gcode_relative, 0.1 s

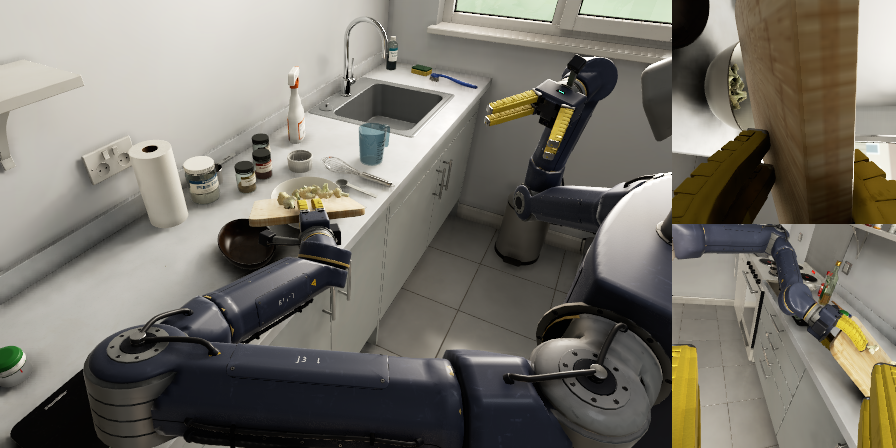R 331 -226 1324, 16 96 -24, 98 -13 14, 110. L 624 58 1142, 78 -59 -22, 18 -13 97, 15. Camera 47 580 1700, 55 -58 -61, -73 -69 0

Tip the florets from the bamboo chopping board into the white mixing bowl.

T2 G91 G1 X1.4 Y-1.3 Z3.0 A0.3 B0.6 C0.0 S0.9
